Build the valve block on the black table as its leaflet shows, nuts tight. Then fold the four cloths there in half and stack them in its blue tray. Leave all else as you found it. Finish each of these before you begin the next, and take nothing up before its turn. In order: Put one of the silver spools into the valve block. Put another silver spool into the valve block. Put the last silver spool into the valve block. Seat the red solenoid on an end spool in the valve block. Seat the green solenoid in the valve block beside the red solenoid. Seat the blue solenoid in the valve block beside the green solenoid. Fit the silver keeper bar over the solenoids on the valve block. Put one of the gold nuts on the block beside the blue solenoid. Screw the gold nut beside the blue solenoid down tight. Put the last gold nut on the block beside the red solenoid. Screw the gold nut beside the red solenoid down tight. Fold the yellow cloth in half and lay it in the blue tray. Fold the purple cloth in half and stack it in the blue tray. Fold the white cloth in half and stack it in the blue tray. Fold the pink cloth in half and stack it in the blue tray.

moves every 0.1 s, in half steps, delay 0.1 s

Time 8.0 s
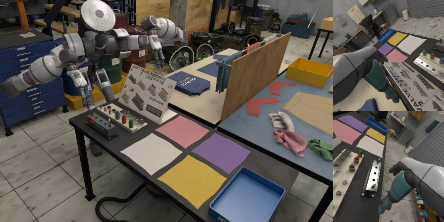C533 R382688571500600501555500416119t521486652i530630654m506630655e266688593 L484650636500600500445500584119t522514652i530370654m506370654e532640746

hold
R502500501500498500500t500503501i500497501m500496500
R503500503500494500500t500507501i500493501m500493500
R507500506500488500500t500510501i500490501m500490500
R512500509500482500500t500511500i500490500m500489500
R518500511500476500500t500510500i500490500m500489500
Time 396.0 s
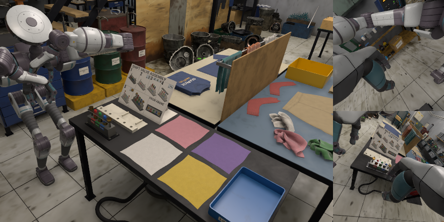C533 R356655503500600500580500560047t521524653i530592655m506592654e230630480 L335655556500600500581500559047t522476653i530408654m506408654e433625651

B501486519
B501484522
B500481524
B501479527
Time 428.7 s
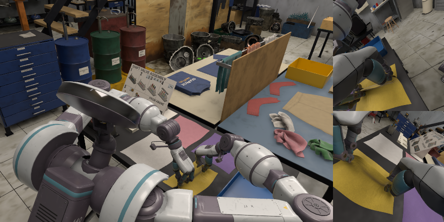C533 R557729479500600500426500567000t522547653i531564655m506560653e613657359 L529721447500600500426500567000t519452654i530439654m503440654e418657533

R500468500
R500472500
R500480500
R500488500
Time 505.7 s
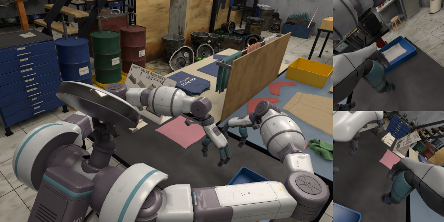C533 R595699502500600499425501566064t521516653i530600654m506600655e612650377 L564699468500600500425500566064t521484653i530400654m505399654e441657527

R453506589 L453506589e435512518
R454504587 L454506587e444510514
R457506584 L457504584e449510511
R460506578 L458506580e450510509
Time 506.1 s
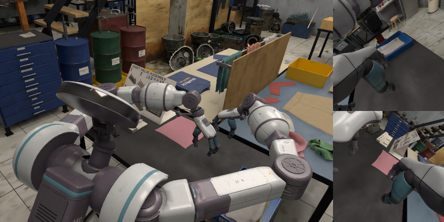C533 R585700520500600499426501567064t521516653i530600654m506600655e608649395 L555700486500600499425501566064t521484653i530400654m505399654e428660531

R461504576 L461506576e457510507
R462504571 L460508570e461508506
R463506567 L464506565e465506505
R466508563 L466506563e468504504
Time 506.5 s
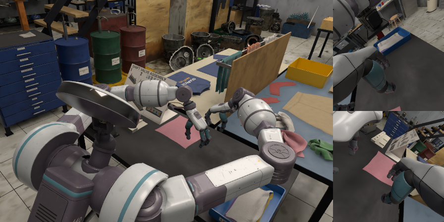C533 R577701536500600499426501567064t521516653i530600654m506600655e602649411 L546702502500600499425500566064t521484653i530400654m505399654e418662533

R467512561 L466510563e466506503
R466516563 L466516563e470512502
R465522567 L465522567e470512502
R465524569 L465526569e473514501
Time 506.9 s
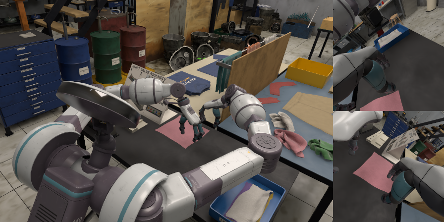C533 R571703549500600499426501567064t521516653i530600654m506600655e596650423 L540704515500600499425500566064t521484653i530400654m505399654e411664533

R463528569 L463528569e471512500
R465528569 L463530567e475516500
R463532567 L464530565e477514500
R466532563 L466532563e482516499
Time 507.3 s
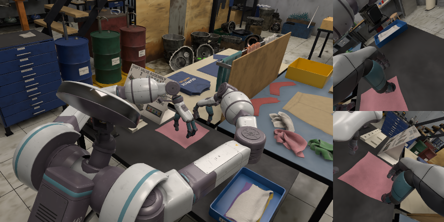C533 R564709563500600499426501567064t521516653i530600654m506600655e586653438 L532709528500600499425500567064t521484653i530400654m505399654e405667533

R469532560 L467530560e482512499
R473528555 L471528554e485508500
R475528547 L474526549
R479524540 L479524540
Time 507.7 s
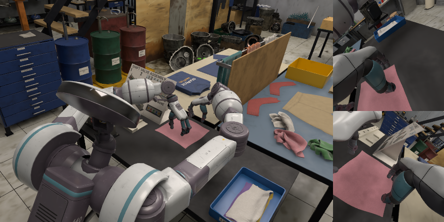C533 R557715575500600499426501567064t521516653i530600654m506600655e574657450 L526715541500600499425500566064t521484653i530400654m505399654e401670533

R482518535 L483520533
R487514524 L486514521
R492508514 L492508514
R497504505 L496502507
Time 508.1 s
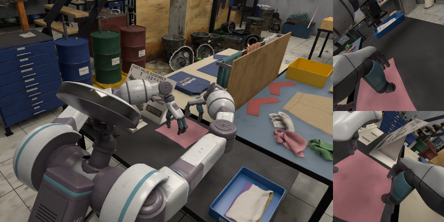C533 R554719582500600499426501567064t521516653i530600654m506600655e565660457 L522719548500600499425500566064t521484653i530400654m505399654e399672533

R499502502
hold
L501500498500502500500
hold
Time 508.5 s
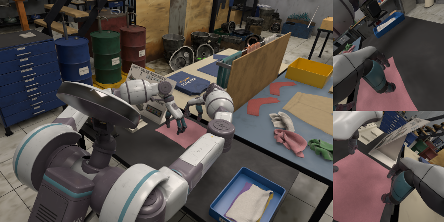C533 R553720583500600499426501567064t521516653i530600654m506600655e564660458 L522720549500600500425500566064t521484653i530400654m505399654e399672533

hold
R500504500 L502504501
R500510500 L502510501
R500518500 L499518502
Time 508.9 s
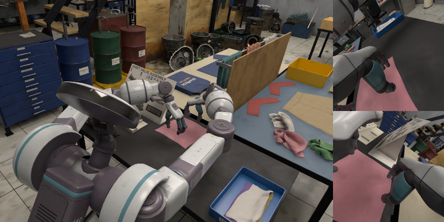C533 R553720583500600499426501567064t521516653i530600654m506600655e564660458 L522720549500600499426500567064t521484653i530400654m505399654e400672533

R500524500 L498524501
R500528500 L498528501
R500530500 L498530501
R500530500 L499530502e499506498
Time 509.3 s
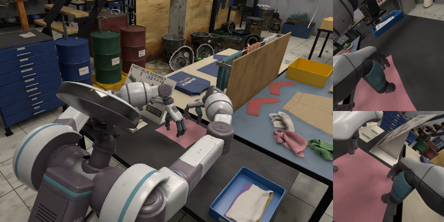C533 R553725583500600499426501567064t521516653i530600654m506600655e564663458 L522725549500600499426500567064t521484653i530400654m505399654e400675533

R498528499 L500526500
R498520501 L500520500
R498514499 L498516499
R500508500
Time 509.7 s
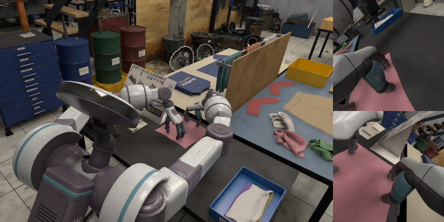C533 R553730583500600499426501567064t521516653i530600654m506600655e563666459 L521730549500600499426500567064t521484653i530400654m505399654e400676532

hold
R500500500
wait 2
R500502500 L500502500
R500504500 L500504500
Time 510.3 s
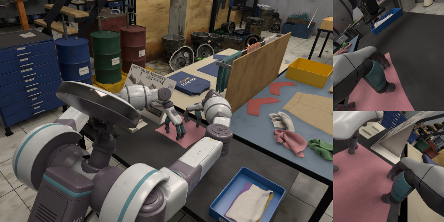C533 R553731583500600499426501567064t521516653i530600654m506600655e563666459 L521730549500600499426500567064t521484653i530400654m505399654e399677532

R500506500 L500506500
R500508500 L500508500
R500510500
Rm500501500
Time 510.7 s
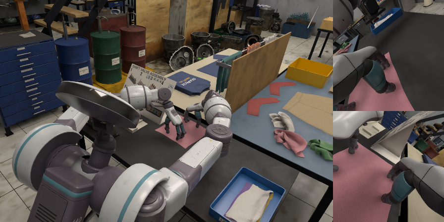C533 R553731583500600500426500567064t521516653i530600654m506600654e563667459 L521731549500600500426500567064t521484653i530400654m505400654e399677532

Lt501501500
Lm501500501
L500510500
hold
Rm500501500
hold
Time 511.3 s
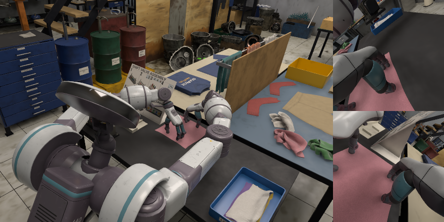C533 R553731583500600500426500567064t521516653i530600654m506601654e563667458 L521731549500600500426500567065t521485653i530400654m506400654e399677532

Rm499502500 Lm500498500
Lt500498500i500502500m500501500
Lt500495500i500505500m500505500
Rm500501501 L499508502t500495500
Rt501499500m500500501 Lt500495500i500505500m500505500
Lt500495500i500505500m500505500
hold
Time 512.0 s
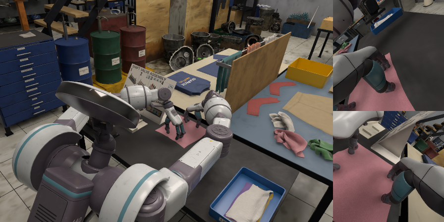C533 R553731583500600500426500567065t521515653i530600654m505601654e563667458 L521731549500600500426500567056t521481653i530405654m506406654e399677532

Rm501501501 Lt500496500i500504500m500504500
Ri501500501 Lt500496500i500504500m500504500
Rt499500500 Lt500496500i500504500m500504500
L500510500t500495500i500504500m500504500
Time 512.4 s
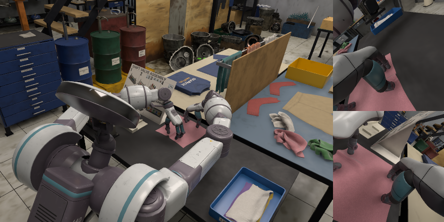C533 R553731583500600500426500567065t522515653i530600655m506601655e563667458 L521731549500600500426500567048t521478653i530409654m506411654e400677532

Lt501495500i500504500m500504500
L500508500t501495500i500504500m500504500
Lt501495500i500504500m499504500
Ri500501500m499500500 Lt500495500i500504500m499504500
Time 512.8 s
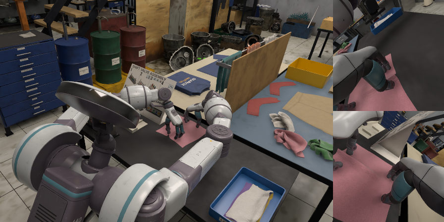C533 R553731583500600500426500567065t521515653i530600655m506601655e563667458 L521731549500600500426500567039t521475653i529414654m506416654e400677532

Ri499501499 Lt500495500i500504500m500504500
Lt500494500i500504500m500504500
Lt500494500i500504500m500504500
Lt501494500i500504500m500504500
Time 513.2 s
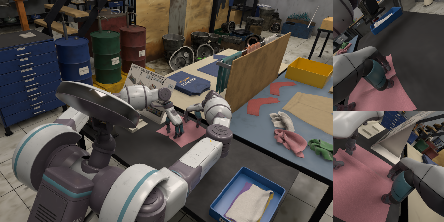C533 R553731583500600500426500567065t521515653i529601654m505600654e563667458 L521730549500600500426500567030t521471653i529419654m506421654e399677532

Rt500501500m501500500 Lt501494500i500504500m500504500
Ri500499500 Lt501493499i500504500m500504500
Rt501501500 Lt500493499i500504500m500505500
Lt500494500i500504500m500505500
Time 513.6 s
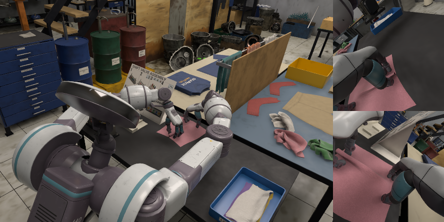C533 R553731583500600500426500567065t521515653i529601654m506600654e563667458 L521731549500600500426500567020t521465653i529424654m506426654e399677532

Lt500496500i500504500m500505500
Ri501499501 L499510502t500496500i500504500m500505500
Lt500495500i500505500m500505500
Lt500495500i501505500m500505500
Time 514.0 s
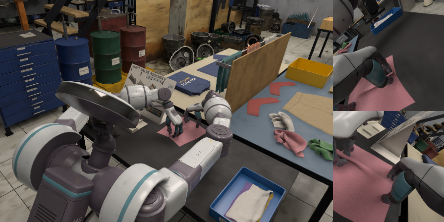C533 R553731583500600500426500567064t522516653i530600655m506600654e563667458 L521730549500600500426500567010t521461653i529429654m506433654e399677532

R502510501 L502508501t500494500i501505500m500505500
Lt500493500i500505500m500505500
Lt500492500i500506500
Lt500491499i500506499
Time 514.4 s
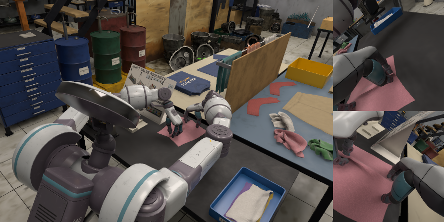C533 R553731583500600500426500567064t522516653i530600655m506601654e563667458 L521730549499600500426500567003t521458655i530433655m505437656e400677532

Ri500500499 Lt500489497i500507498m501505498
Lt502475491i499515494m501509495
Lt504465485i498522490m501513493
Rt499500500m499500500 L500508500t505462483i498524488m501512493
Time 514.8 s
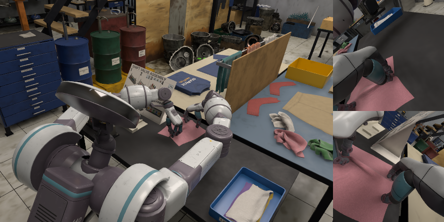C533 R553731583500600500426500567064t522516653i530600654m506601654e563667458 L521730549500600500426500567000t521455654i531436655m506439655e400677532

Li498524489
Rm499500501
Ri499500501
L502510501
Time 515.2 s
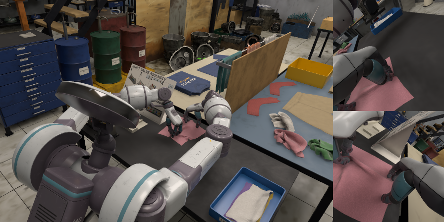C533 R553731583500600500426500567064t521516653i530600655m506600654e563667459 L521730549500600500426500567000t520454654i529436655m505440654e399677532

hold
hold
Ri500501500 L500508500
Rm500501500
hold
L502510501
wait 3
L500508500
hold
hold
Rm500500501 L502504501
L501500502
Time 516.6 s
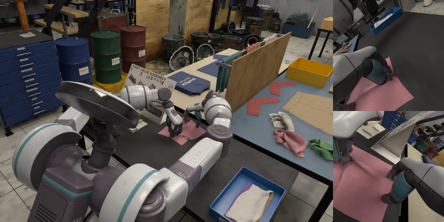C533 R553731583499600500426500567064t521516653i530600655m506601654e563667458 L521730549500600500426500567000t520454654i529436655m505440654e399677532

Ri500501499 L501492502
Rm500501500 L501482502
L502476501
L501478502
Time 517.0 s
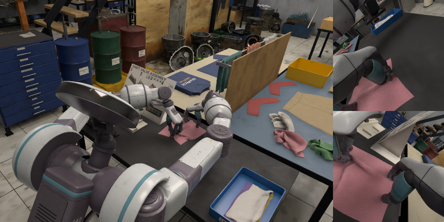C533 R553731583500600500425500567064t521516653i530601654m506600654e563667458 L521728549500600500426500567000t520454654i529436655m505440654e400677532

Rt501500500i500500501 L501484502
Ri500499501m500501501 L501488502
Rt501499500
hold
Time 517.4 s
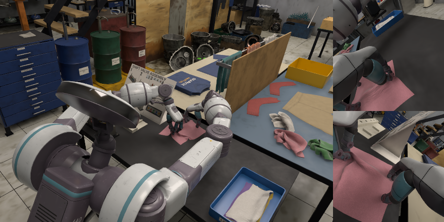C533 R553731583500600500426500567064t522516653i530601655m506600654e563667458 L522725549500600499426500567000t520454654i529436655m505440654e400675533

hold
Rt500502500i500498500m500499500 L500500500
Rt499506500i500495500m500495500
Rt499509500i500492500m499492500
Rt500511500i500489500m499489500
Rt500511500i500489500m500490500
